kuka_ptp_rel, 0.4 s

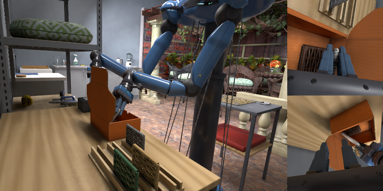R joints 19 22 96 45 -111 -71, 567 -227 180, 20 62 -75, -95 31 0, 30. L joints -39 15 88 -48 -96 -45, 543 54 106, 51 54 -67, 77 5 63, 14. Torso joints 693. Base. Camera 837 770 346, -50 -84 -20, -86 50 5

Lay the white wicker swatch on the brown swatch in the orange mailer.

L: PTP_REL {A1 0.72, A2 0.90, A3 -4.60, A4 0.31, A5 3.02, A6 2.28}
L: GRIP(7.9)
